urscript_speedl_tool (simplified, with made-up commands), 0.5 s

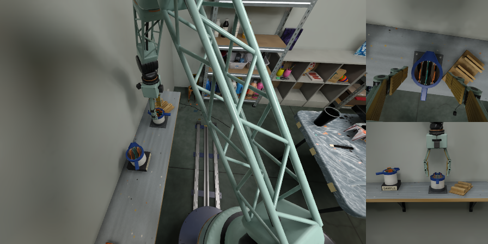R -175 685 642, 0 100 0, 10 0 99, 112. Camera 802, 0 78 62, 100 0 0

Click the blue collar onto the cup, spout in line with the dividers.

speedl(in_tool([-0.065, 0.000, -0.164, 0.00, 0.00, 0.00]), a=5)
rq_move(93)
